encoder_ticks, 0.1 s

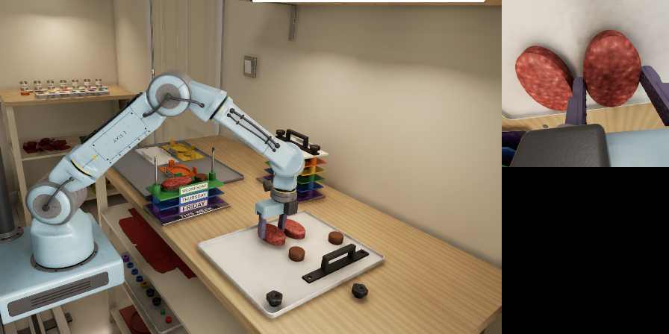R joints 34 41 -1 84 -17 65 37, 538 -331 32, -1 1 -100, -100 1 1, 57. Torso joints 468. Base. Camera -85 -985 546, 57 74 -36, 80 -60 6
2438,2515,2039,3007,1858,2784,2474,57,468,0,0,2048

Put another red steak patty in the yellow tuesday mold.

2436,2499,2035,2989,1846,2825,2460,47,468,0,0,2048
